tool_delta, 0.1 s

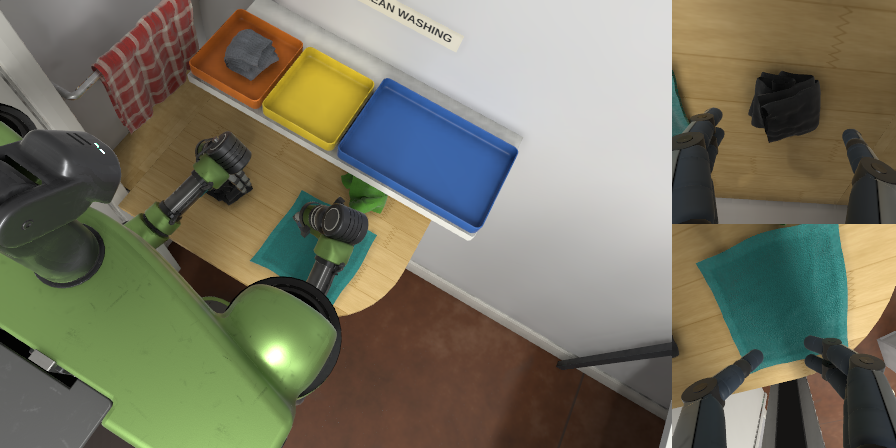R 70 1136 404, 0 100 0, 74 0 -67, 45, tips 0 -32 146, 12 30 147, -12 30 147. L -177 1181 597, 7 99 12, -86 0 51, 126, tips 0 75 145, 12 -74 147, -12 -74 146. Base. Camera 1284, 11 93 36, 99 -11 0

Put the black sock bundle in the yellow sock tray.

R500500500t500500500i500500500m500500500 L500501501500501499500t500500500i500500500m500501500 B500500500
